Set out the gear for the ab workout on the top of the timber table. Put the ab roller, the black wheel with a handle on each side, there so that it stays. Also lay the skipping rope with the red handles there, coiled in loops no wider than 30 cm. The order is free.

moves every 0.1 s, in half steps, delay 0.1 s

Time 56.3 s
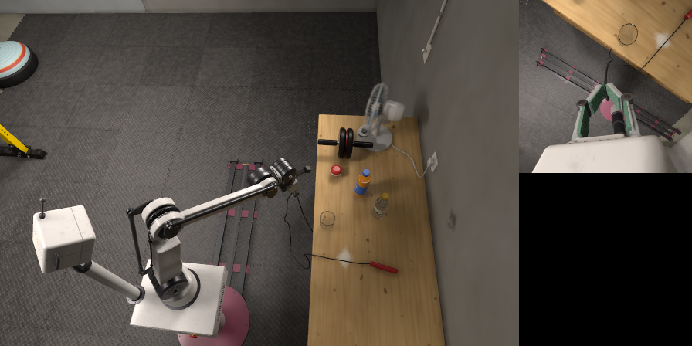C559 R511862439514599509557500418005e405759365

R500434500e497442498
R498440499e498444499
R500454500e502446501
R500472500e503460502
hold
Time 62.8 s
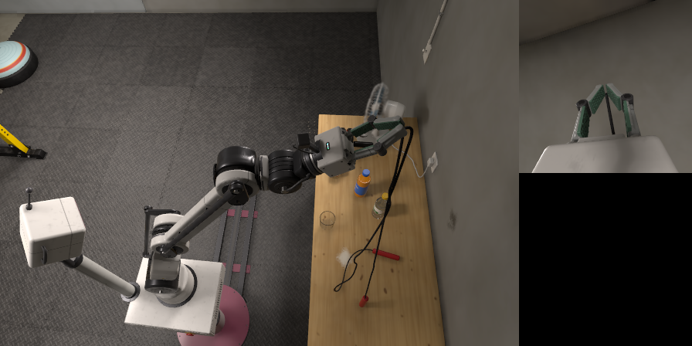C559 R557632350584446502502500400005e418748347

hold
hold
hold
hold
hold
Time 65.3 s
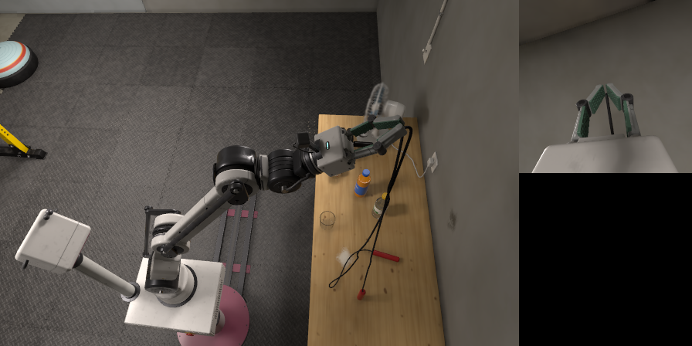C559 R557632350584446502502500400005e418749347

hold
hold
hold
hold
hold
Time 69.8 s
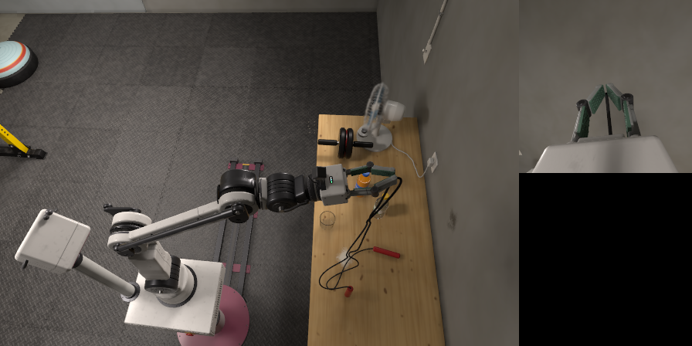C559 R567680348599484501501500400005e391742346

R597592486499502531500
R599590485498502529500
R599590485500502529500
R597592486500502527500
R593594485500502527500
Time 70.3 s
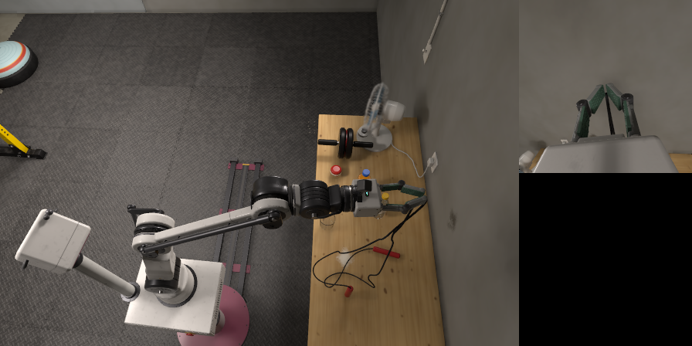C559 R588700345600504500500500400005e410746346

R591598485500502525500
R585602487500502525500
R583604487501502522500
R579606488501502522500
R577608488501502520500
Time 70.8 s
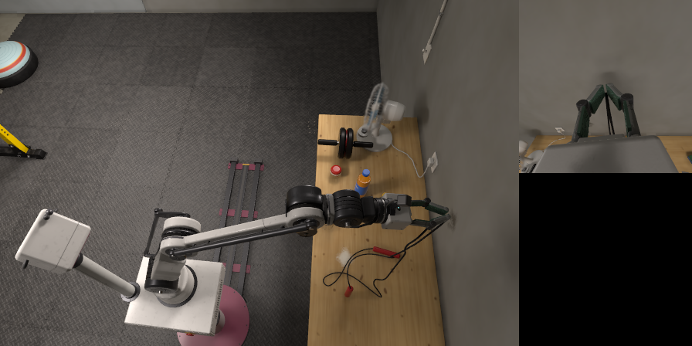C559 R606721343598521498498500400005e427753345

R577608488501500520500
R577608488500500518500
R577608486500500518500
R576608484500502516500
R574608481500502516500
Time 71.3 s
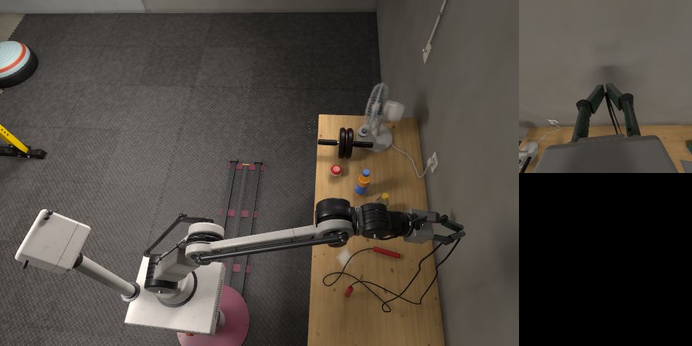C559 R623744340594534498498500400005e444763344

R572608473501504514500
R565608462501504514500
R558606450501506512500
R542604435501506514500
R530602423502508516500
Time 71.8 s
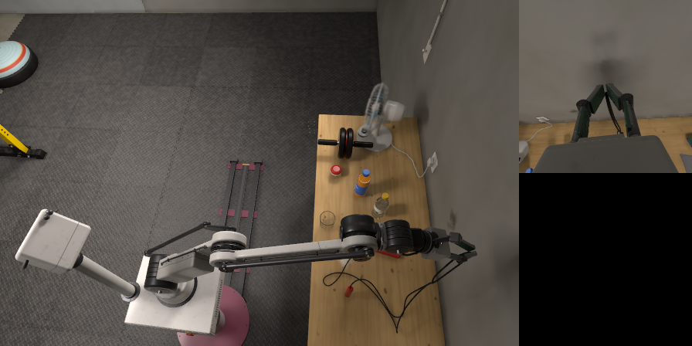C559 R636767331590543495494500400005e459776341

R510602418501510522500
R492600414502510526500
R476600415502510526500
R465600420502510526500
R452602427504510526500
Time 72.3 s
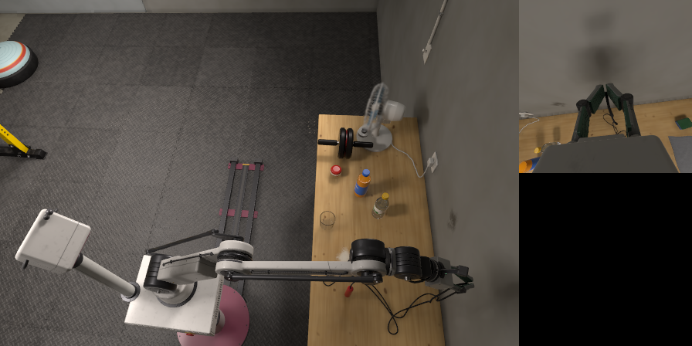C559 R635789313582557490488500401005e460779335

R442602437504508526500
R430602453504506526500
R421600469504504526500
R414600491503504524500
R411598506503502524500
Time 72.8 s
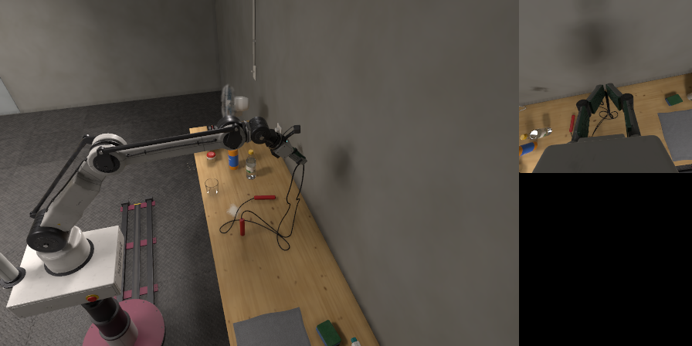C542 R543702485569570516523500403005e375661446

R412598483494500521500
R410600491494498521500
R414604493495498519500
R418606492495500519500
R424606479497500520500
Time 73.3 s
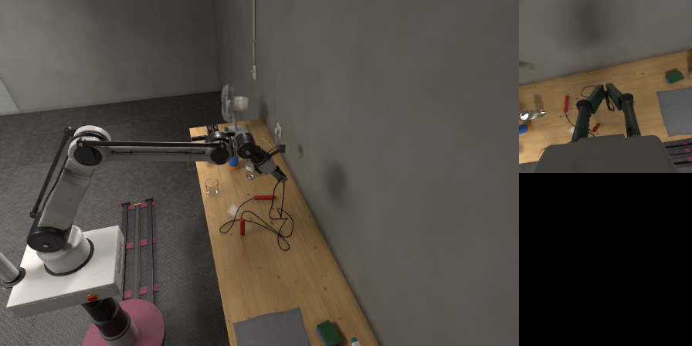C542 R525724482560579514523500403005e365653444

R433606466497502520500
R446606446497504518500
R461604432495508517500
R481602424495510515500
R498600418497512516500
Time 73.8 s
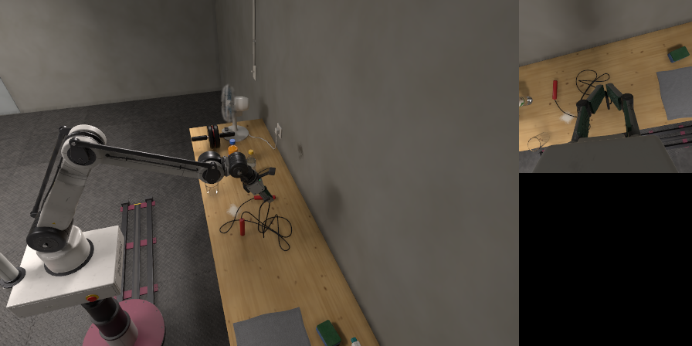C542 R514746471550586510519500402005e365652441

R514600417497512516500
R526602417497512516500
R534604423497510516500
R533604425498510514500
R531606426498510512500
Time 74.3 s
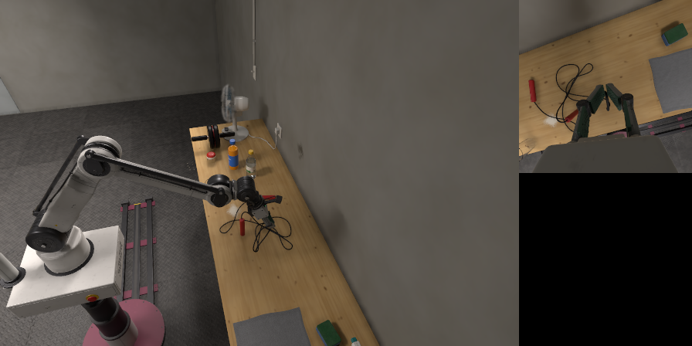C542 R519768454541591505511500401005e378662438

R529606428498510512500
R525608427498510512500
R523608427500510512500
R521608426500510512500
R521608426500510510500
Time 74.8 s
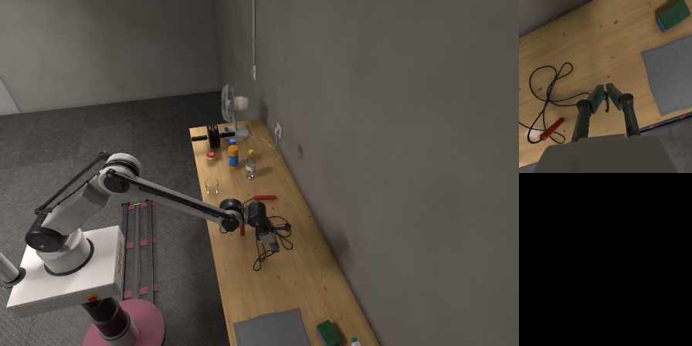C542 R524791438534594502504500400005e391677433

R520610428498510510500
R520610428498510510500
R520610430499508508500
R520612432501508508500
R517612436501508508500
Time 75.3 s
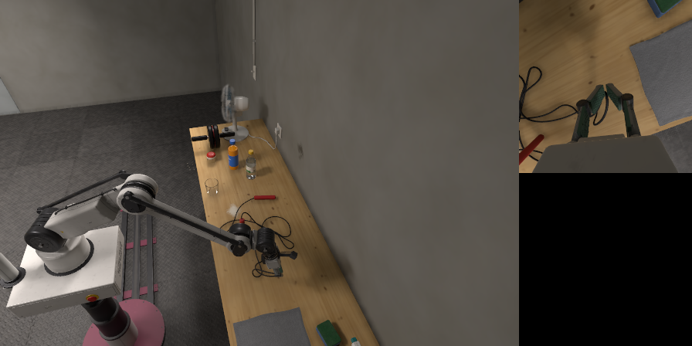C542 R528814423527596499497500400005e403695426

R516610440501508506500
R515600450499506506500
R511584461499504504500
R507564473499504504500
R505550483
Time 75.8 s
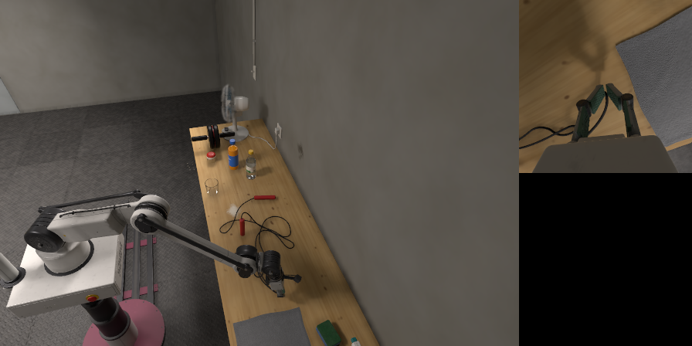C542 R531835413523597498493500400005e409712421

R504542489
R504538490
R501526492
hold
hold
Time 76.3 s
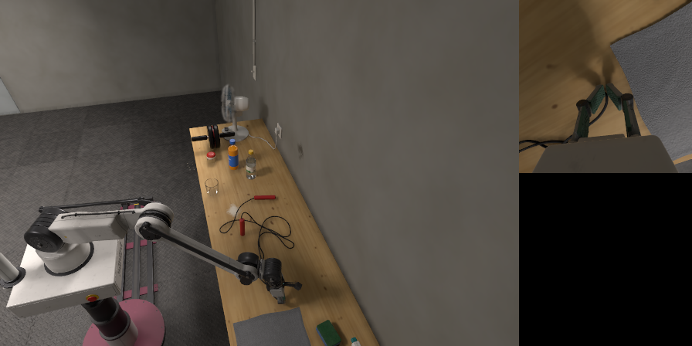C542 R532842411523597498492500400005e411719420

hold
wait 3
R502502500
hold
hold
hold
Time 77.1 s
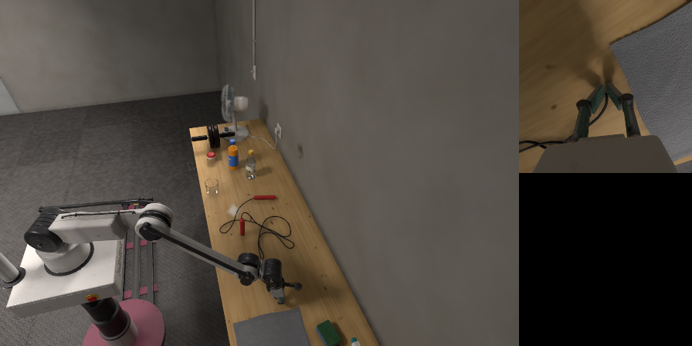C542 R532842411522597498492500400005e411719420

R500500500500500502538
hold
hold
hold
hold
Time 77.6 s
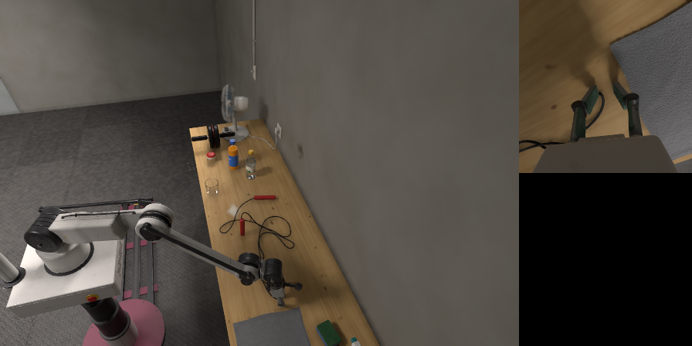C542 R532841411522598498492500400043e411719420

hold
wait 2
R500482502500502498521
R497462506503504496500
R484444522508514489500
R469438541516526480500
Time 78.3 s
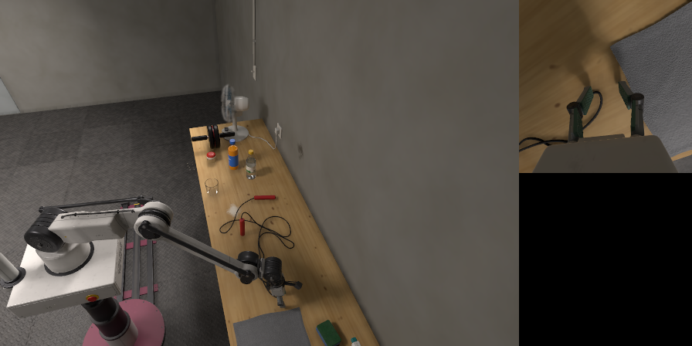C542 R531837412524597499490502401063e410714421

R453450561525538474500
R443466571533544471500
R440480577543546473500
R440486577548546478500
R442488575554544483500
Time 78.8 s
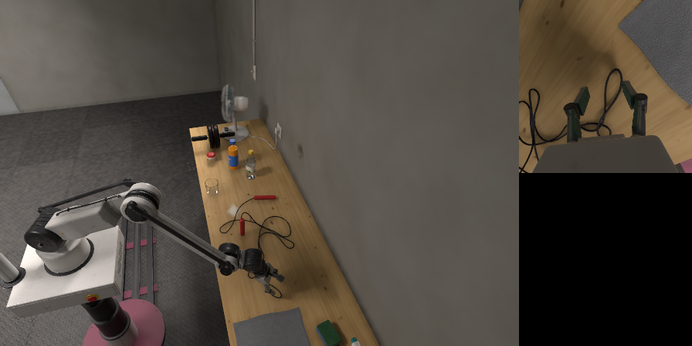C542 R520829426544589511463529412064e402694424

R445488574559542490500
R445488572562540494500
R445488570563536501500
R447488570564534505500
R447490570565530511500
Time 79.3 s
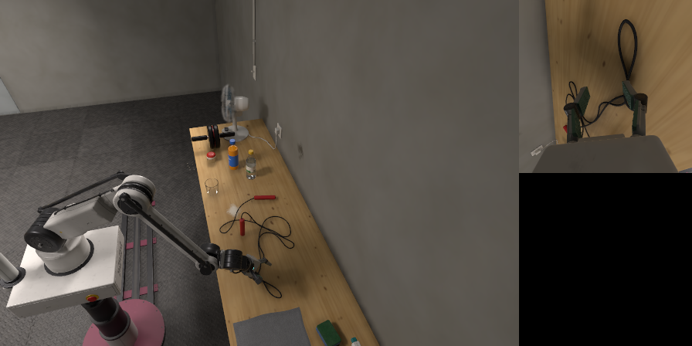C542 R508827442554577533443563447064e399689425

R450490568566528517500
R448490568565524521500
R450490566565522525500
R450490566564518529500
R450490565563514533500
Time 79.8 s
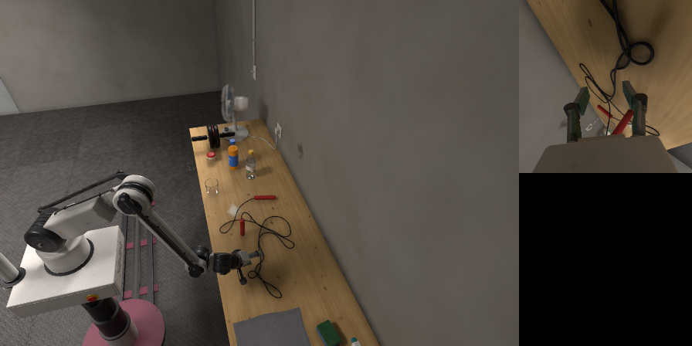C542 R497824456552564556427567491064e400689424

R448490564563510537500
R448490564562506541500
R448490564560502543500
R449490562557498546500
R449490560555496548500
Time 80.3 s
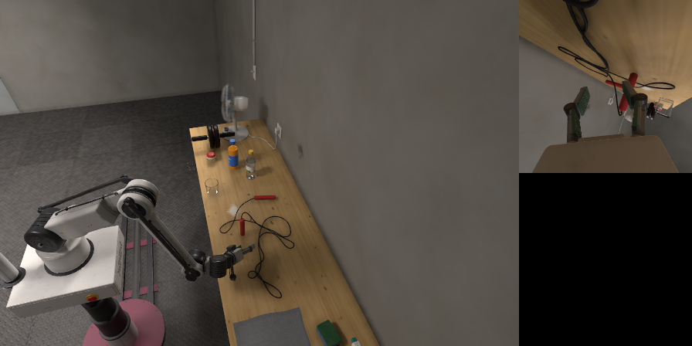C542 R486822470540548578411540521064e402695424

R451490559550492549500
R456492553545490546500
R466494543534490538500
R475496530525490531500
R485496518
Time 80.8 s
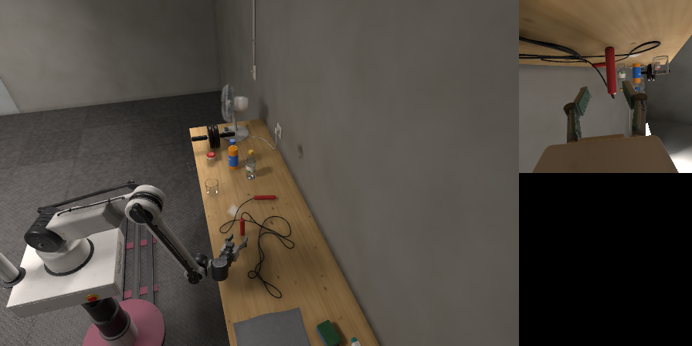C542 R478820480523532592403504523064e406702425

hold
hold
hold
hold
R505508517
R508516536
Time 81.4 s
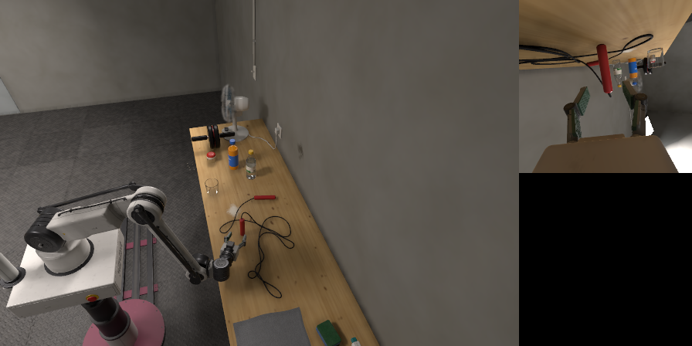C542 R477820481521530593402500522064e406703426

R515528564
R521536579502500500500
R520534583
R520530574
R514522559
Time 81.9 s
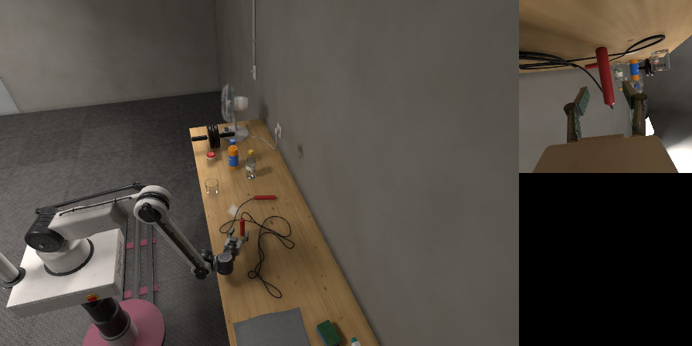C542 R480826495520529593402499521064e409711435

R510516546
R508514538
R506510534
R504506523
hold
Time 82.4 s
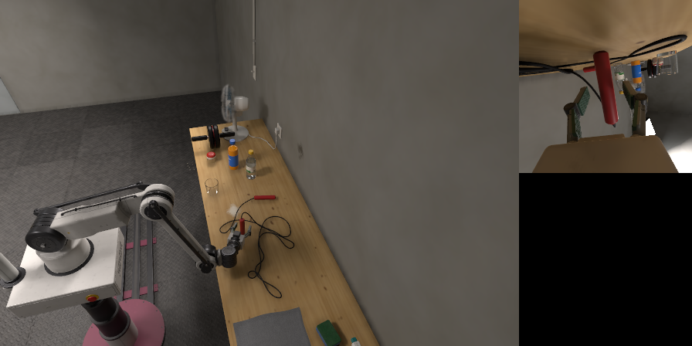C542 R482829505520529593402499521064e409714441

hold
hold
hold
R500500500500500500460
R500500500500500500460
R500500500500500500460
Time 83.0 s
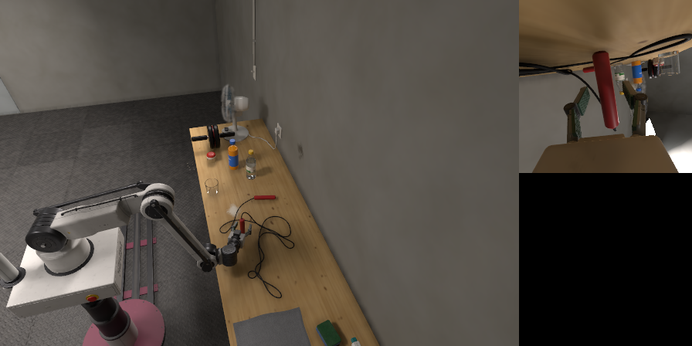C542 R483829505520529593402500522058e409714441

R500500500500500500460
R500500500500500500460
R500500500500500500468
hold
hold
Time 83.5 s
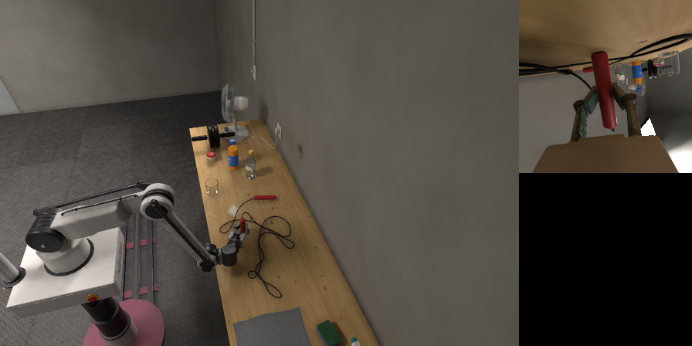C542 R483829505520529593402500522020e409714441

hold
hold
R500498500479500504500
R500496498458500509500
R499492496441500512500
R499486496443500511500
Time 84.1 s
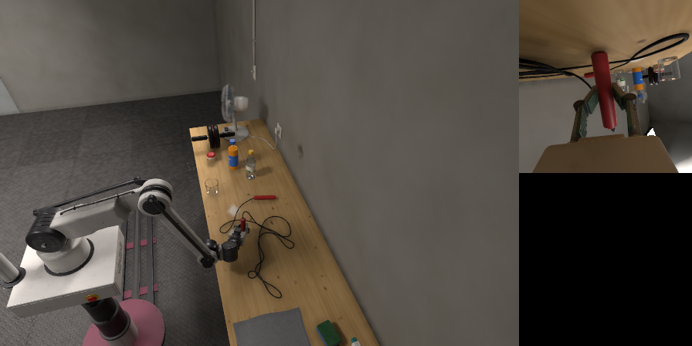C542 R483829505519546587402499521020e406705443

R499470496
R500452498487502502500
R503428496
R505406495500502500500
R506386489489506502500
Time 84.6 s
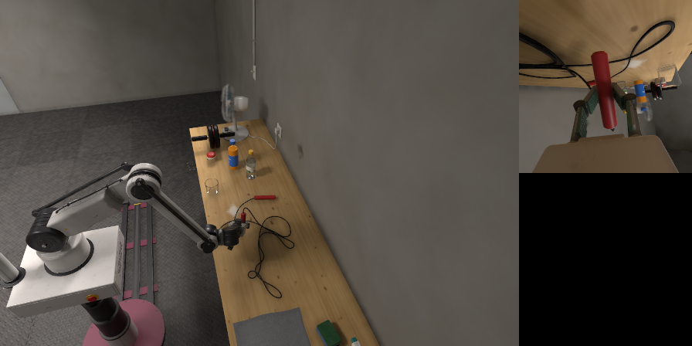C542 R483818504518559579402500522020e399690444

R509374485479514504500
R511368482472524507500
R516368476470530509500
R519368471468534507500
R522368467469534503500
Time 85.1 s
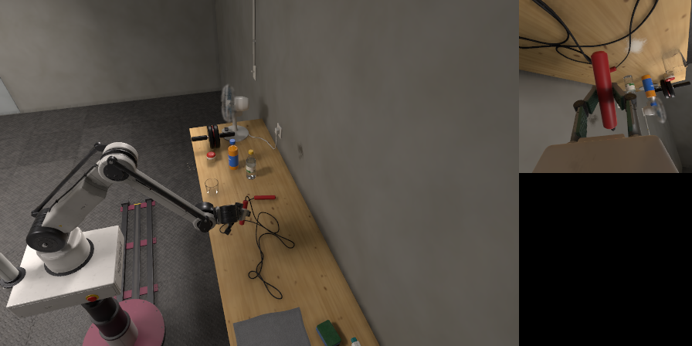C542 R486790500525574563407500537020e380666444

R522368465468532497500
R525368462466526494500
R528370458465520492500
R532372455465514492500
R533374451465508492500
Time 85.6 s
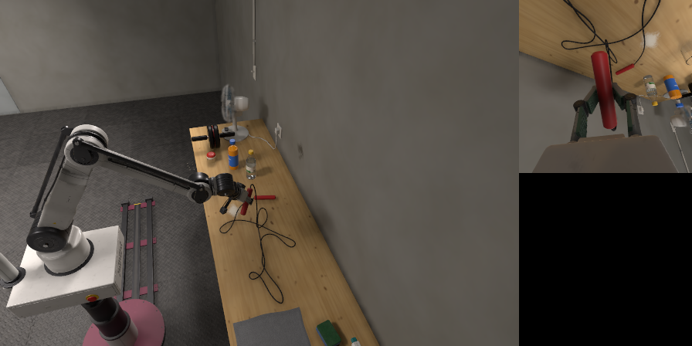C542 R491763492536586537415513551020e362651443

R535376449465502492500
R535376447465494492500
R535378447467488492500
R536378445467482492500
R538378444469478493500
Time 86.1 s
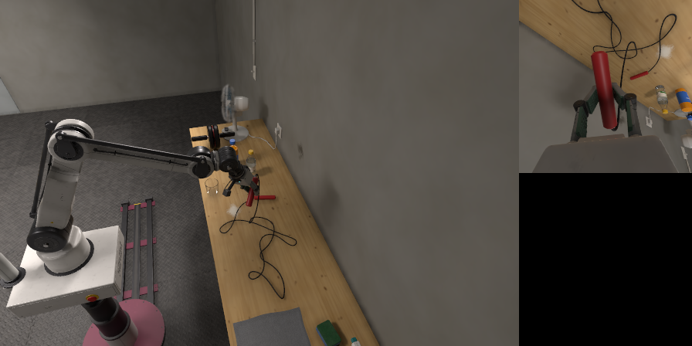C542 R498736481539590517414529542020e355646442

R540378444471472491500
R540380442473468491500
R541382440473462489500
R543384438476460488500
R545386437478462486500
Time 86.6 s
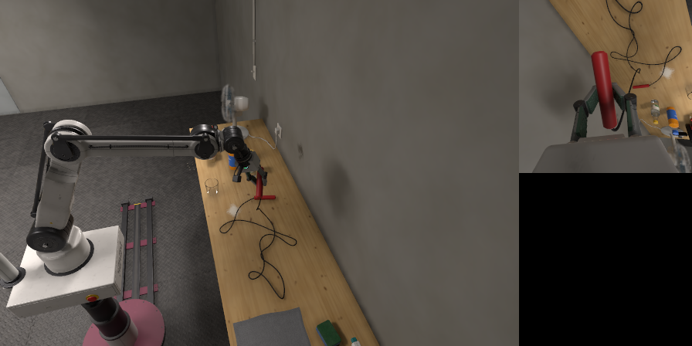C542 R506710468542591508410540513020e355646439

R548388433480466484500
R551390430483472483500
R553394426485478479500
R556398422488486478500
R561404417490494474500
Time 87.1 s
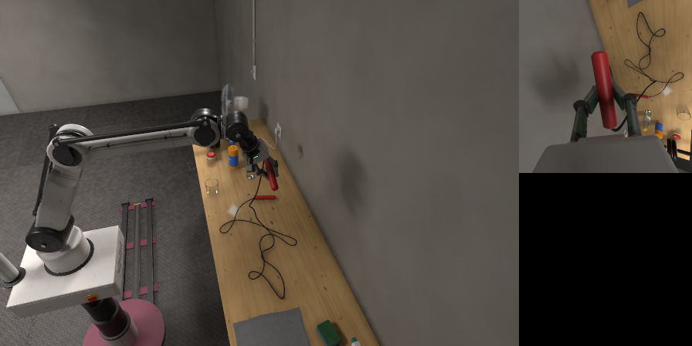C542 R517687453551586506415551490020e359648435

R563406415495500473500
R564408414497506469500
R558400421500508467500
R551390430500508465500
R542378442501508462500
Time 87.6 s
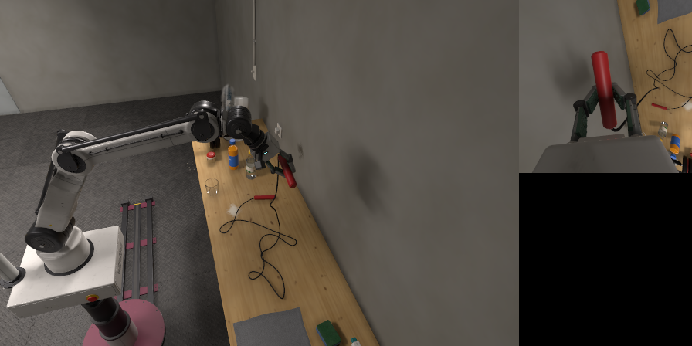C542 R529666436567574502426567490020e364651431

R536372453501506460500
R530368465501506458500
R523364472502504456500
R520360479500504453500
R515358484500502451500
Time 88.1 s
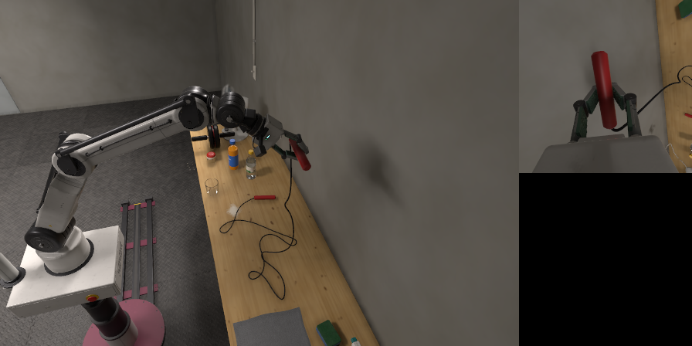C542 R535638428585552500448585493020e364651429

R510356490501502449500
R509356493501500447500
R507356497501500445500
R504356499499500445500
R502362500499500447500
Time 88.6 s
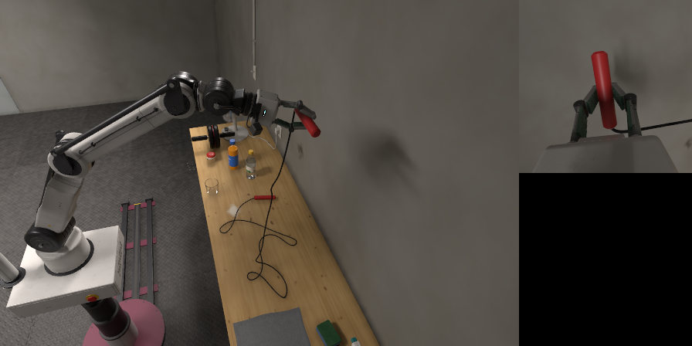C542 R536608427598518499482598493020e362650429

R502372500500500451500
R502396500501500460500
R502422500501500468500
R502454500500500478500
R502478500500500488500
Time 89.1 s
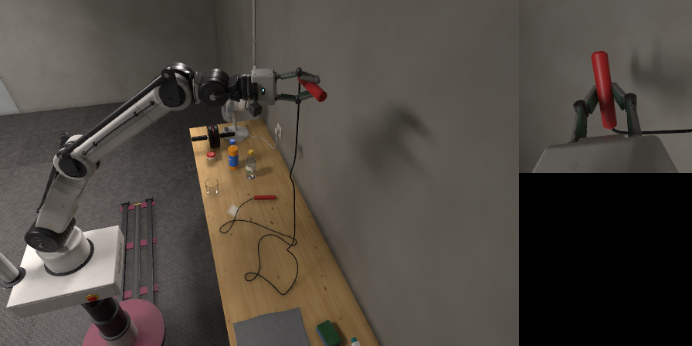C542 R536586427600492499508599493020e366652429

hold
R502500500
hold
hold
hold
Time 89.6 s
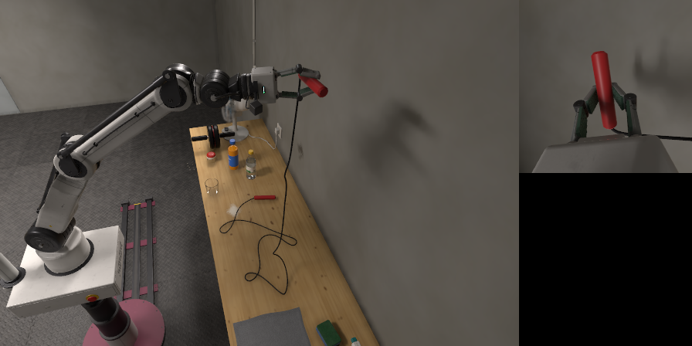C542 R537586427599489499510599493020e366652429

hold
hold
hold
hold
hold
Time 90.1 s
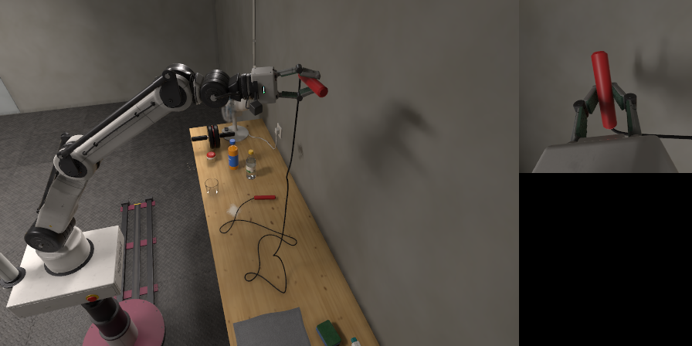C542 R537586427599490499510599493020e366652429

hold
hold
hold
hold
hold
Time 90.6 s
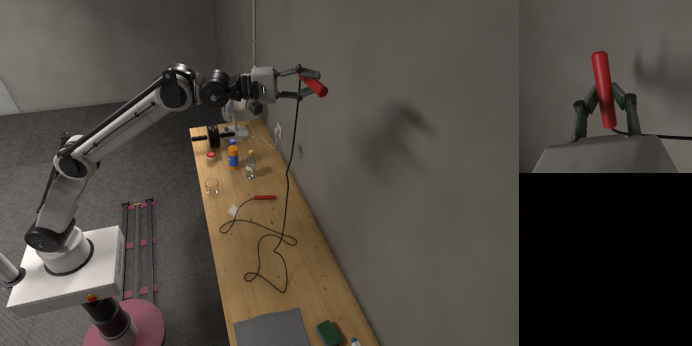C542 R537586427599490499510599493020e366652429

hold
hold
hold
hold
hold
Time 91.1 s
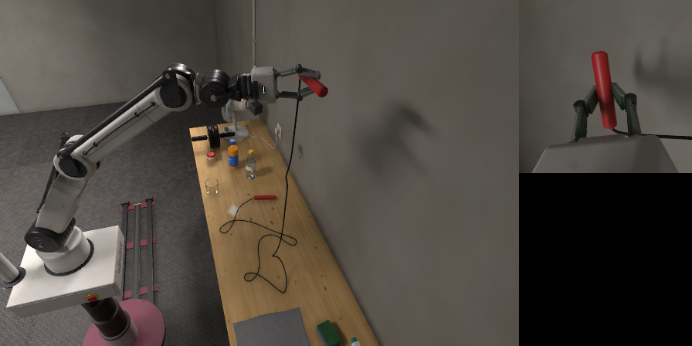C542 R537586427599490499510599493020e366652429

hold
hold
R497518508500498510500
R493540515501498520500
R486566524500498533500
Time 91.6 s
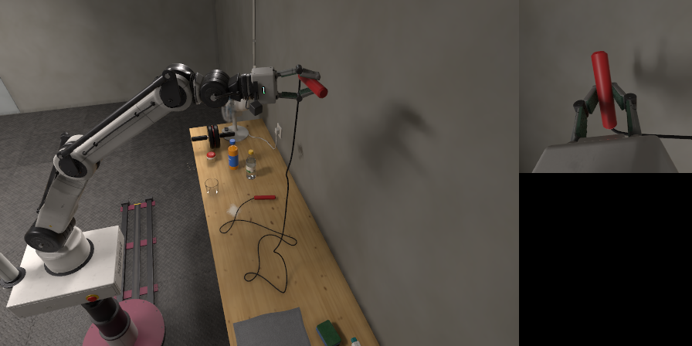C542 R536588428600494500506600493020e365651429

R477584530499496542500
R468594533500496547500
R460596532500496549500
R453594524500496547500
R447592515498498546500
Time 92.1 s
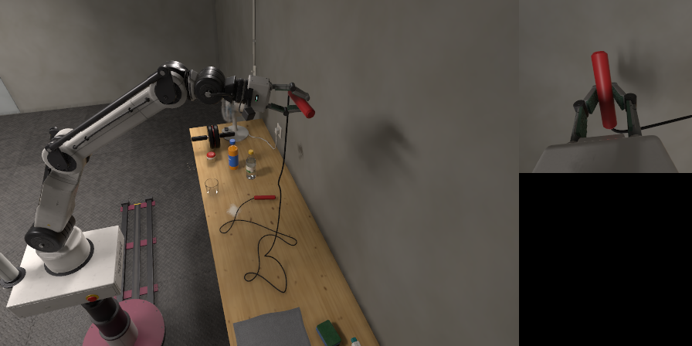C542 R530607434597524502476597492020e357647430

R444592505498498546500
R442590496498500544500
R442588486501502543500
R443588476501504541500
R447586467499504540500
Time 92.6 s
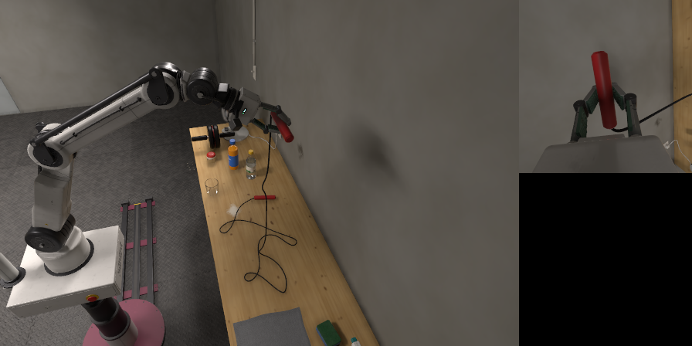C542 R518626433585552502448585492020e349642430

R452586459499506538500
R459586452500506536500
R464586447500508535500
R471586444500508535500
R482586442500508533500
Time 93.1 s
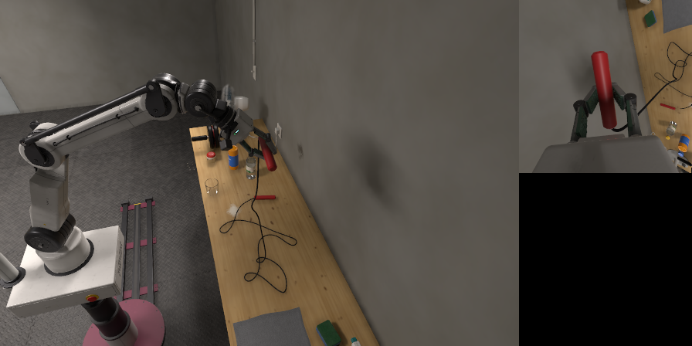C542 R509645423569572498428569495020e347642428

R492586440501508531500
R502586441501508529500
R514586444502508527500
R523588449502508525500
R532588457502506523500
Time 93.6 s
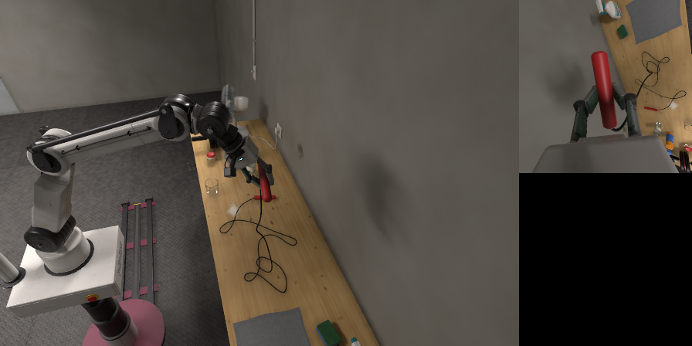C542 R510663411553585496415553500020e355646425

R539588464503504521500
R547588474501502518500
R554588483501502516500
R556586493502500514500
R556584504502500514500
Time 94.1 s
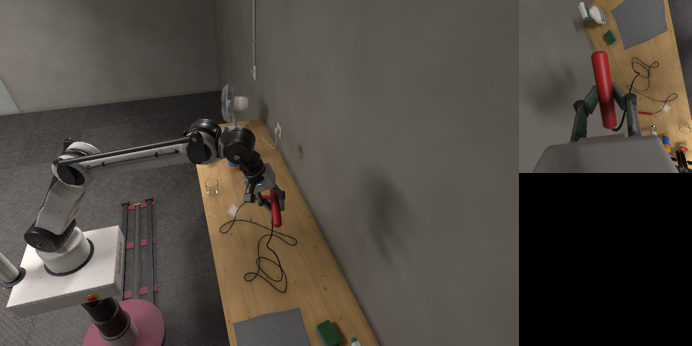C542 R519682406541591496409541502020e371656422

R555584513502498514500
R553584523502496514500
R549584535502496513500
R544584542500494510500
R536584549500494510500
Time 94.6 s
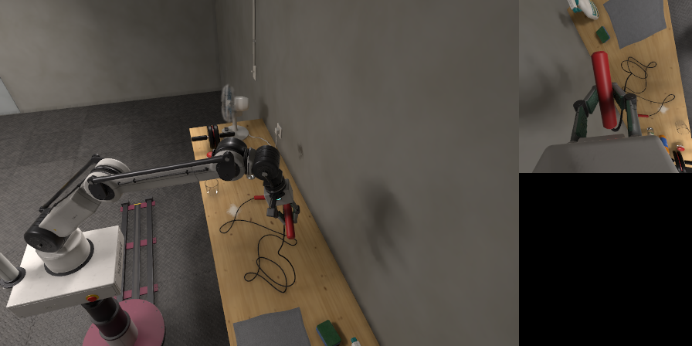C542 R530700411532595498405532501020e387672422

R528584551500492512500
R519584556502492513500
R510584559502492513500
R498584559502494513500
R488582557500494514500
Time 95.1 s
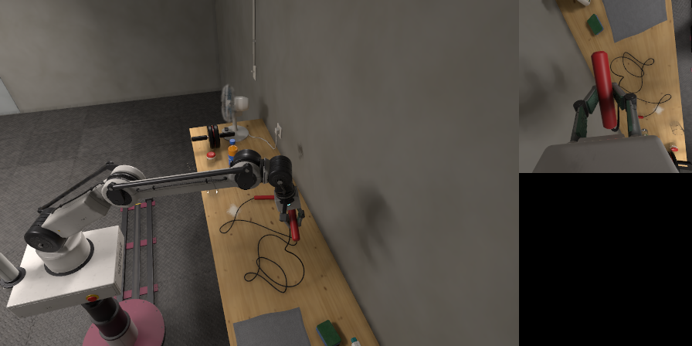C542 R534718422524597500403524496020e393679426

R478584555500494514500
R469584549500494514500
R460584544500494512500
R453584537500494512500
R447584527500496512500
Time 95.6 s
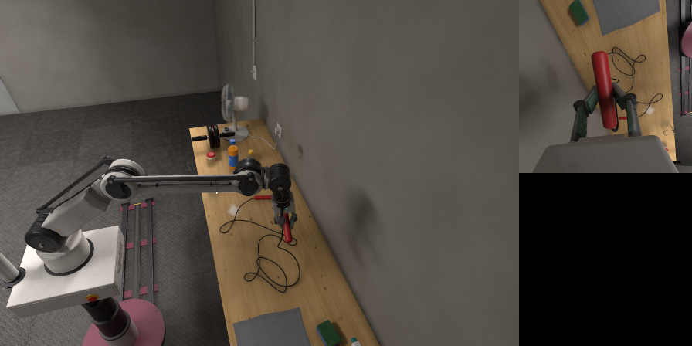C542 R528736433515599500402515491020e390675431

R442584516500498512500
R440582506500500512500
R440582498500500510500
R442582486500502510500
R445578480501502508500
